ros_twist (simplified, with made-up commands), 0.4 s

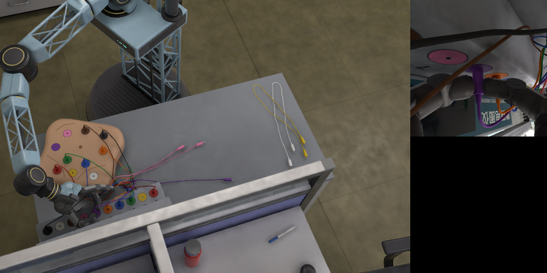R 710 573 118, -38 61 -69, -89 -46 8, 6, tips 0 -16 157, 30 99 175, 0 13 159, -30 95 176. Base. Camera 952 1186 1811, -39 -28 -88, -67 74 6

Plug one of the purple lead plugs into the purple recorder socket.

twist: {linear: {x: 0.000, y: 0.002, z: 0.018}, angular: {x: 0.00, y: 0.00, z: 0.00}}
gripper: {position: 0.007}
thumb: {thumb_x: 0.000, thumb_y: -0.054, thumb_z: 0.027}
index: {index_x: 0.000, index_y: 0.055, index_z: -0.037}
middle: {middle_x: 0.000, middle_y: 0.077, middle_z: 0.046}
ring: {ring_x: 0.000, ring_y: 0.058, ring_z: -0.033}
cmd_vel: {linear: {x: 0.000, y: 0.000}, angular: {z: 0.000}}
